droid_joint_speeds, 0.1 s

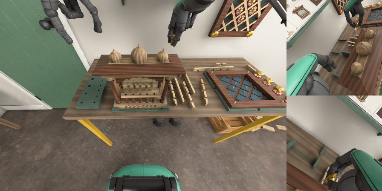R joints 101 42 -58 110 -116 96 -123, 548 -108 282, 6 6 -100, 100 5 6, 9, tips 14 34 124, 24 58 126, 6 58 125, -10 43 56, -22 42 50. L joints 90 51 -34 110 91 -96 18, 481 165 328, -2 -11 -99, -78 62 -5, 72, tips 15 -3 124, 24 -90 125, 6 -91 125, -10 -41 66, -21 -39 59. Torso joints 169. Base. Head 0 38. Camera 181 0 424, 63 0 -78, 0 -100 0

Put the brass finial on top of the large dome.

[0.05, -0.40, 0.24, 0.00, 0.23, 0.07, -0.34, 1.00, 0.000, -0.010, 0.010, 0.000, 0.000, 0.000, -0.005, 0.014, 0.009, 0.000, 0.000, 0.000, 0.000, 0.000, 0.000, 0.02, -0.01, 0.00, -0.01, 0.01, -0.01, 0.00, 0.25, 0.000, 0.000, 0.000, 0.000, 0.000, 0.000, 0.000, 0.000, 0.000, 0.000, 0.000, 0.000, 0.000, 0.000, 0.000, -0.005, 0.000, 0.000, 0.00, 0.00, 0.00]
